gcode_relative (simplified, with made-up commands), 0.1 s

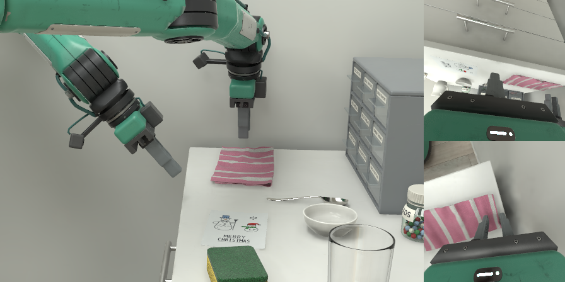R 827 -91 55, 17 11 -98, 77 60 20, 26. L 538 -195 57, 48 -43 -76, 67 74 0, 0. Camera -222 -1051 440, 68 68 -28, 71 -70 2

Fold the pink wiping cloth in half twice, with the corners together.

T1 G91 G1 X0.2 Y0.3 Z0.2
T2 G91 G1 X0.0 Y0.0 Z0.0 A0.0 B0.0 C0.0 S0.4
